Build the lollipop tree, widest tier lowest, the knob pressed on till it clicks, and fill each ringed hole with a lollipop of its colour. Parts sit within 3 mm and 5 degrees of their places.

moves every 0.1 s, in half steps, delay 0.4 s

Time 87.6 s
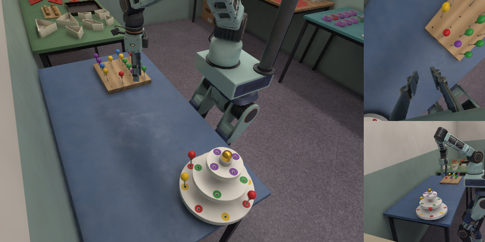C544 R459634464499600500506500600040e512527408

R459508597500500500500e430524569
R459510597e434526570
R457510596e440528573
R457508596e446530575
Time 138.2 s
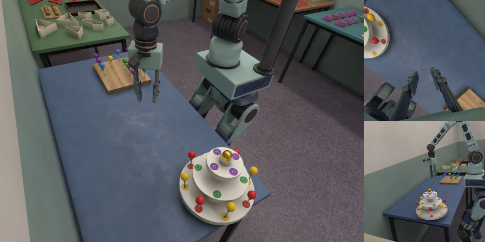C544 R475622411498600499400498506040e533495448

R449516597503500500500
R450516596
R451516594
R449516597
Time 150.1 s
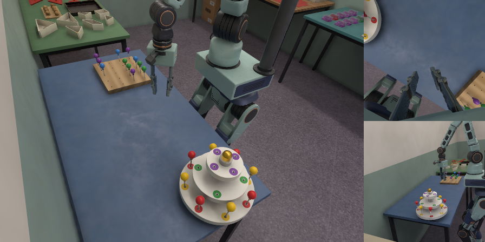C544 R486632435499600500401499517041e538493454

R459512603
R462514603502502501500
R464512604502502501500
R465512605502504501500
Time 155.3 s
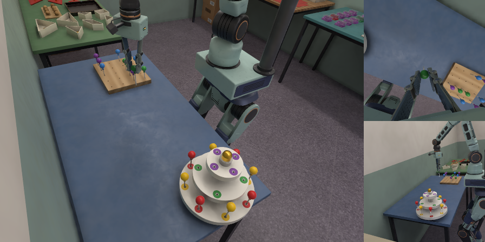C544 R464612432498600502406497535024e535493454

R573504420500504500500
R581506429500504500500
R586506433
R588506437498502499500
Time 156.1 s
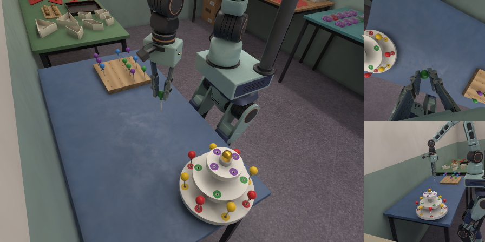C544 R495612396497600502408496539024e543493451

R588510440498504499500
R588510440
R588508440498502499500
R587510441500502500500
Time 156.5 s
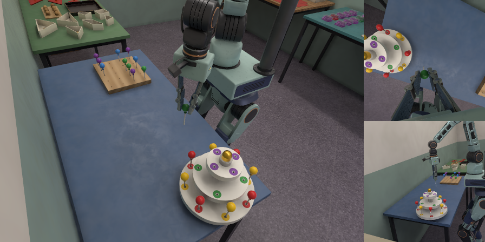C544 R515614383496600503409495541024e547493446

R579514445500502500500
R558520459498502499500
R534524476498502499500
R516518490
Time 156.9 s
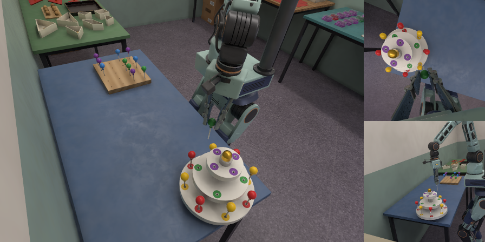C544 R535616369496600503410495543024e551495438

hold
hold
hold
R499510502
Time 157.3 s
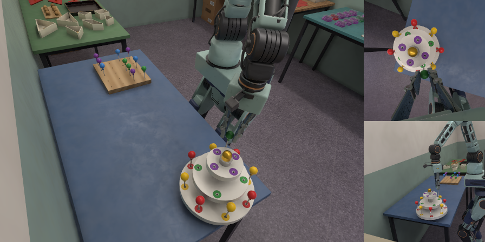C544 R544621363496600503410495544024e553498432

R499522502
R500524500499500502500
R500522500
R499520502
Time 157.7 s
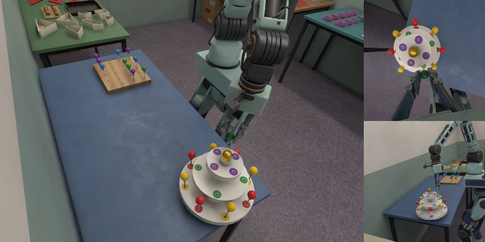C544 R544622363496600502410495544024e553498431

R500520500
R500520500
R500518500
hold
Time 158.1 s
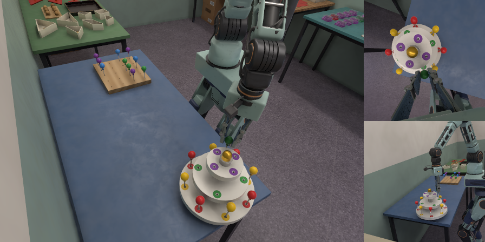C544 R544627363495600502410495544024e553499429

R500502500
hold
hold
R500500500500500500516
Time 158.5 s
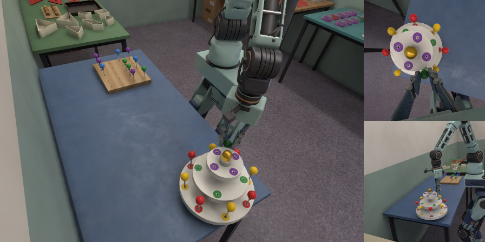C544 R544630363495600502410495544024e553500426

hold
hold
hold
R501486498
R501464498
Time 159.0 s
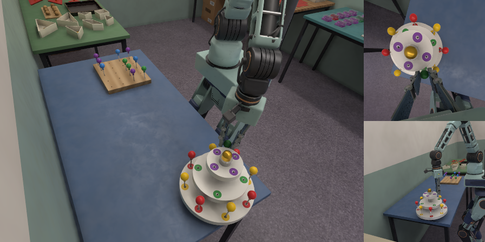C544 R544630363495600502410495544031e553500426

R496438505
R486420512
R463422524
R438448543501502498500
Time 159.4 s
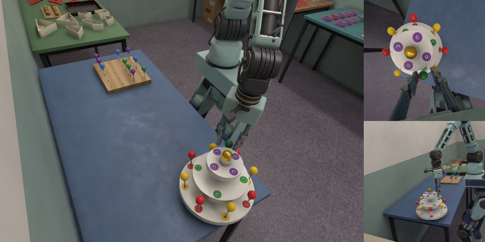C544 R544628363495600502410495544040e553499429

R422476553
R416498558501500498500
R414512560
R416518561
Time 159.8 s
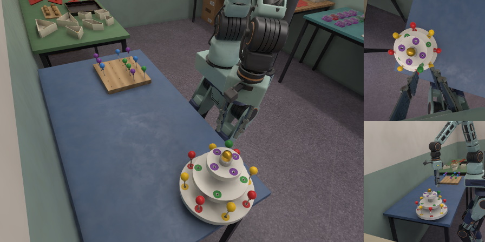C544 R538612367495600501410495544040e551494441

R415520565
R419520566500500500500
R423520569
R427520573
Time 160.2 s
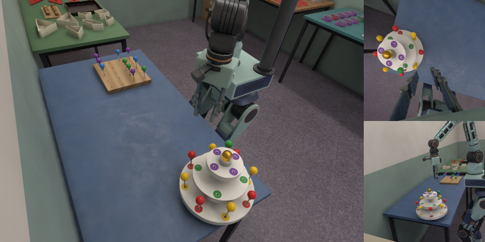C544 R520612380497600501410497544040e547493448

R432520579
R436518582
R437520586
R442520587500500500500
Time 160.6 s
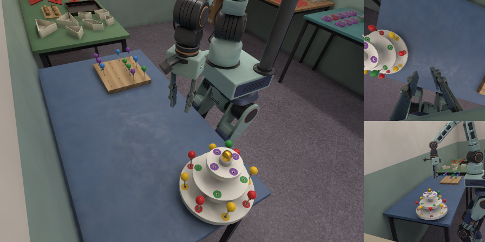C544 R502617395498600501410497544040e544492451

R446520587
R450520593
R451520591e479504494
R451520591
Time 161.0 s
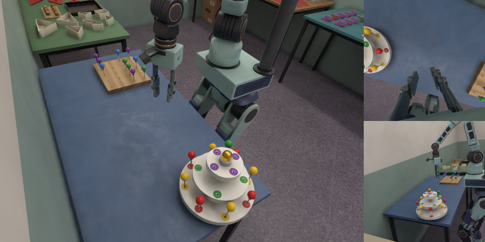C544 R488621413498600501410498544040e541492453

R451520591
R452520592501500498500
R453520595
R453520595
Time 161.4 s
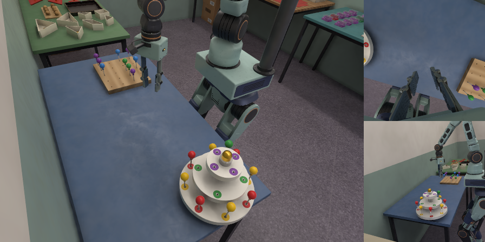C544 R477626434498600500410498544040e536493453

R456520595
R456520595
R457520593
R458518595
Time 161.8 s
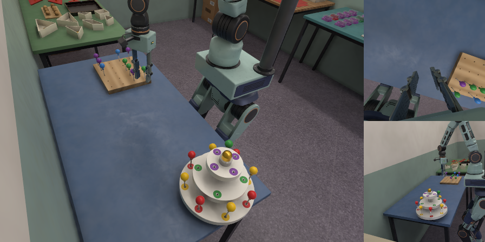C544 R466630454500600500410500544040e525496453

R460518596
R463520595
R462520593500500500500e445532531
R462518593
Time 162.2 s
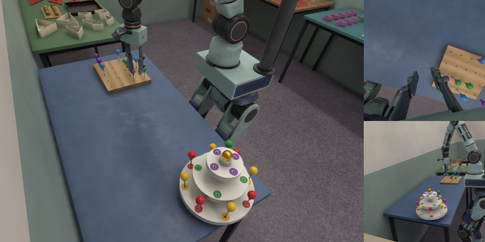C544 R457634475500600500410500544040e512501457

R468516579
R476512560
R487506533
R494502513
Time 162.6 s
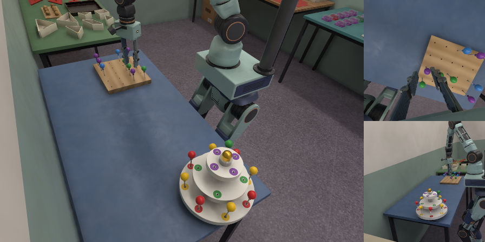C544 R448639496500600500410500544040e500508465

hold
hold
R498514499
R498528499
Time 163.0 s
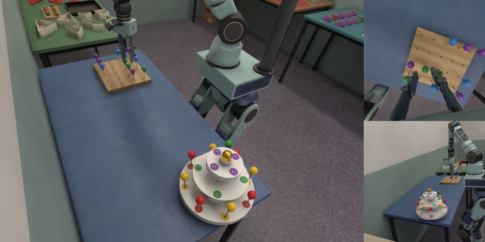C544 R444641508500600500410500544040e495511469

R500538500501500498500
R502538501
R501534498
R500526500
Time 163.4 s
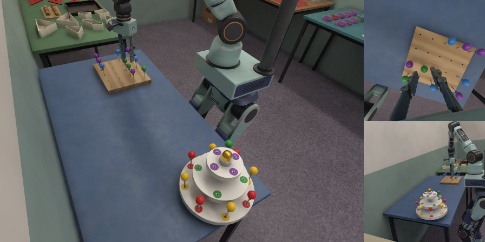C544 R443643507500600500410500544040e494512470

R500514500
hold
hold
R500500500500500500481
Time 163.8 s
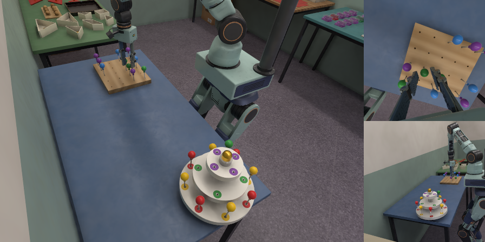C544 R443651507500600501410500544040e490516471

hold
hold
hold
hold
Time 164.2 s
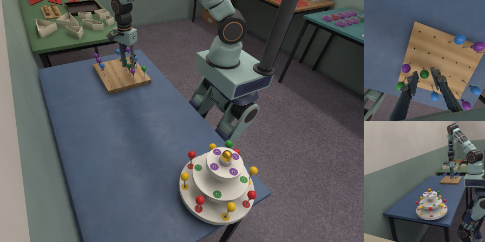C544 R443652507500600501410500544038e490516471

hold
R500486500500500500496
R500462500
R501436496
R502416491e546460478
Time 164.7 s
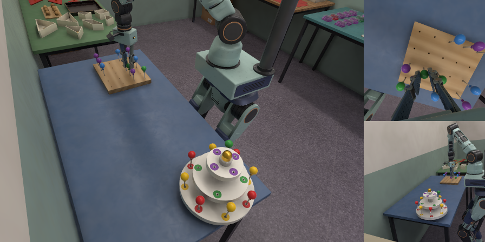C544 R443652507501600501410500544025e490516471

R505404478500500500500e556456471
R508406458
R512424433500500500500
R515444413
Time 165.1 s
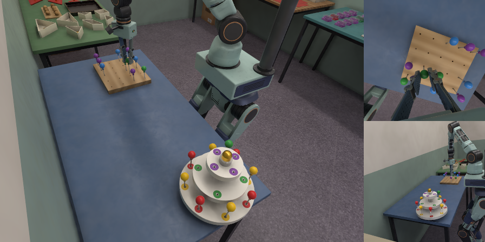C544 R444639507500600501410500544025e497510468

R517464401
R519482395
R520490391
R519490392
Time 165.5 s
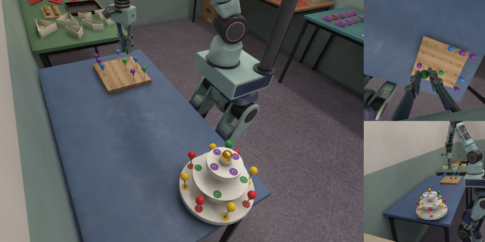C544 R446622493499600501410498544025e512501461

R517490391499498502500
R519492392
R519492392
R519492392
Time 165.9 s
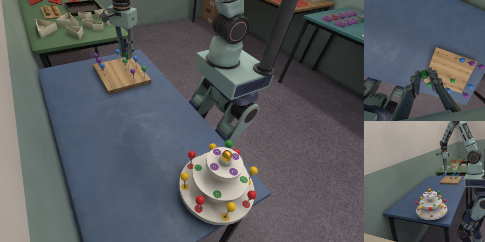C544 R450618469499600501410498544025e521497456

R519492392e517500472
R519490392
R519490392
R517492394
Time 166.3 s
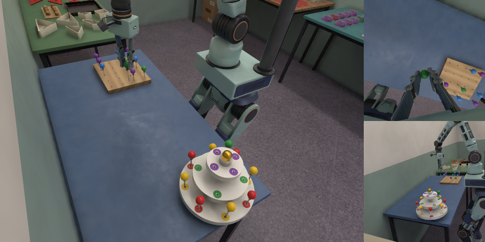C544 R454617445498600502410498544025e527496452

R519492392499500502500
R520492391
R519490392
R518490390
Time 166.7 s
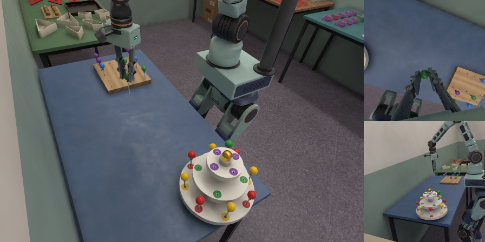C544 R458614422498600502410498544025e529496446

R522492392
R525494395
R532494395e510518452
R540496401499500502500
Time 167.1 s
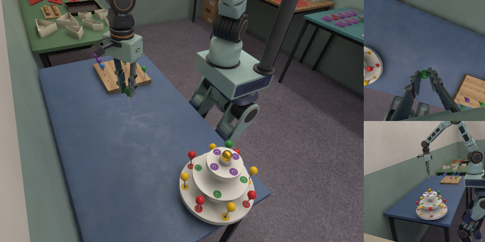C544 R463612398497600502410497544025e530499437

R550498404
R561500410
R570502418
R580504425
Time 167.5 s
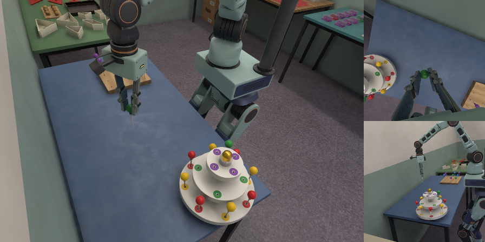C544 R470611375497600502410496544025e531503427

R586508433
R591510439499500502500
R595510445
R595510448
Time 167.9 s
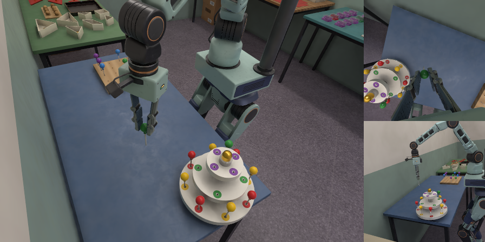C544 R485612356496600502410496544025e536506420

R597510449
R595512450e541516474
R595514450
R592514451
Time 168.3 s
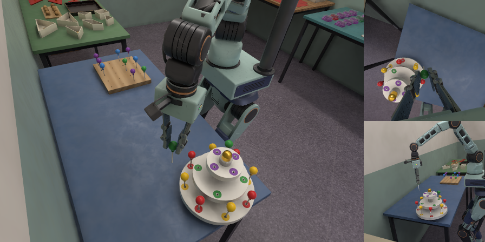C544 R506614343495600501410495544025e544508415

R575518460500500500500
R548526474
R526524487
R509510495
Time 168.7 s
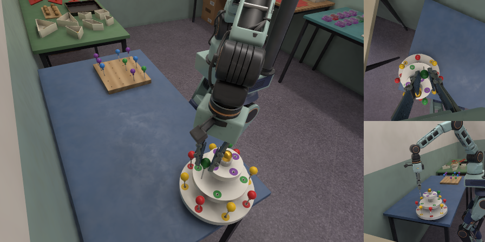C544 R527617332495600501410495544025e552512409

hold
hold
hold
R500512500502500497500
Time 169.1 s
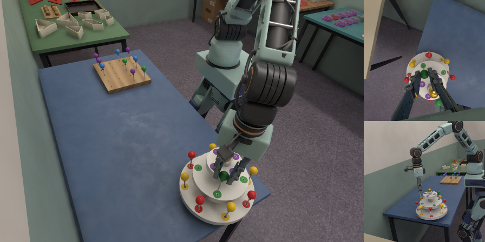C544 R534621329495600501410495544025e555515406

R499524502505500497500
R497526500
R497522500
R500518500
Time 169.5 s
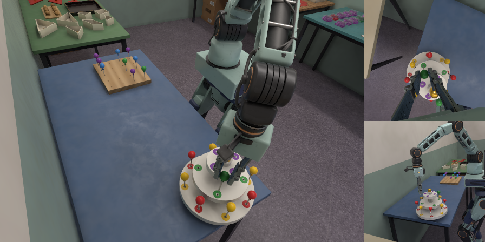C544 R534622329496600502410496544025e555515406

R500520500
R500520500
R499518502
R499510502
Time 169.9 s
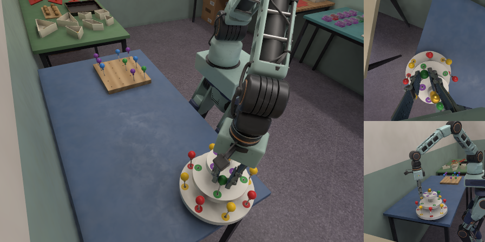C544 R534627329497600504410495544025e554518403

hold
hold
hold
hold
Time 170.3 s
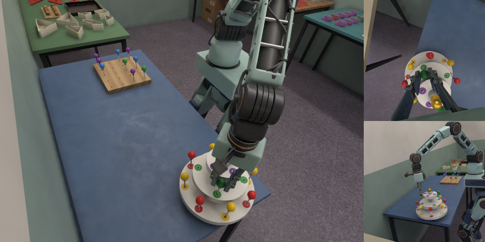C544 R534630329497600504410495544025e554519402

R500500500500500500515
hold
hold
hold
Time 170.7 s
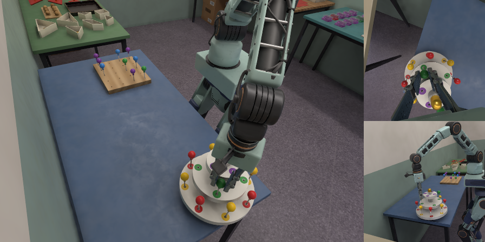C544 R534630329497600504410495544025e554519402

R501486498
R501464498
R498440503500502500500
R492420517501506498500
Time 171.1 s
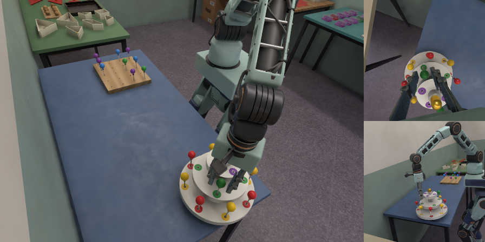C544 R534630329497600504410495544040e554519402

R480422538500510500500
R466444565500510500500
R459474585501510498500
R452496592501510498500
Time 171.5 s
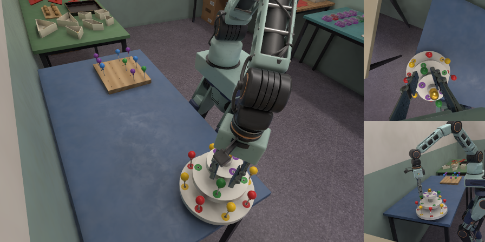C544 R533618330497600504411496545040e554514407

R452508592500508500500
R454514594500508500500
R453516595500508500500e493476551
R454516591502508501500
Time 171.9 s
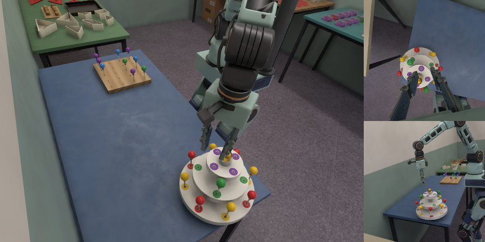C544 R524611347498600503415497552040e551504421

R454516591503508500500
R451516594503508500500
R451516594500508500500
R454516591500508500500
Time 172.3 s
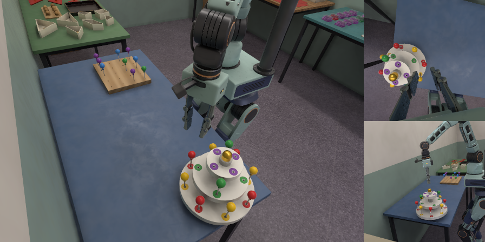C544 R514614368498600502418497557040e549498433

R454516591502508501500
R452516592502508501500
R454516594500508500500
R451516594500508500500
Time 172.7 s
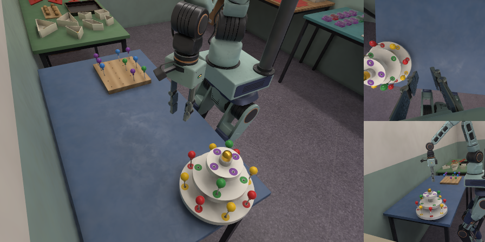C544 R503618388499600502422498562040e546494443

R452516592502508501500
R454516591502508501500
R454516591502508501500
R452516592502508501500
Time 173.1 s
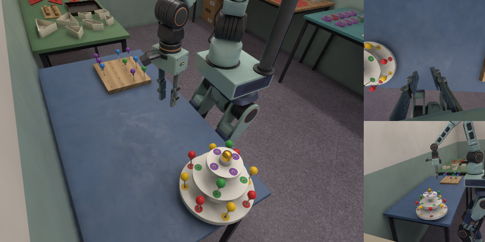C544 R493621409499600502426498567040e543493451

R452516592502508501500
R452516592500508500500
R452518592500510500500e465508483
R451518594502510501500
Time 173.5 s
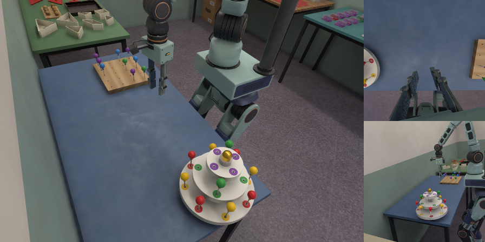C544 R482625430499600502430498571040e540493454

R451516594502508501500
R451516594502508501500
R454516591502508501500
R454516591502508501500
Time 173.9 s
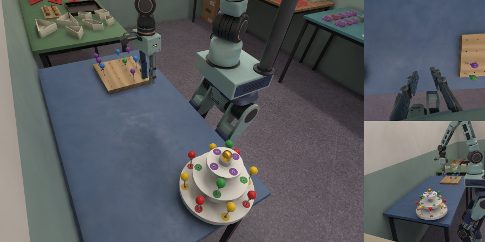C544 R472629450500600501435499576040e533494451

R452516592502508501500
R451516594500508500500
R452516592500508500500
R454516591502508501500
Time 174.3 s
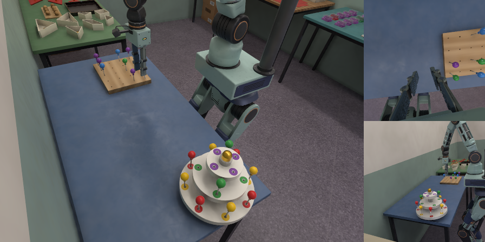C544 R462632470500600501440499580040e520498452

R452516592502508501500e439536528
R452516592502508501500e440540531
R452516592500508503500e445540538
R456516588500508503500
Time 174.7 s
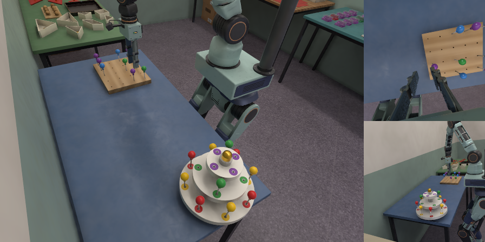C544 R451636491500600501445500583040e505505457

R462514577502506501500
R471510556500504500500
R482504532
R494502511502502501500
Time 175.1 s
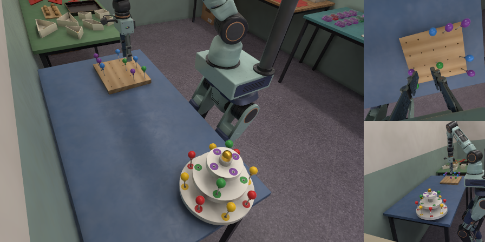C544 R441639511500600500450500587040e492514465

R499500502
hold
hold
R501514498
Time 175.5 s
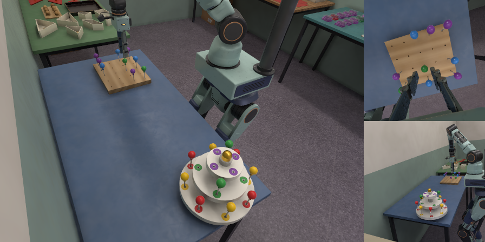C544 R436641519501600500452500588040e487519470

R501530498
R500538500
R499538502
R500534500
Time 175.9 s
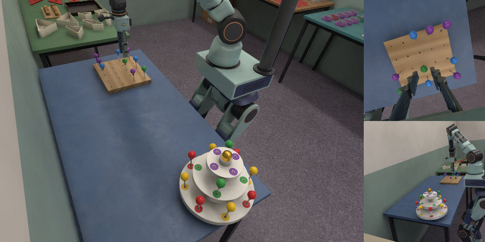C544 R437642519500600501452499588040e487519470

R500526500
R500514500
hold
hold
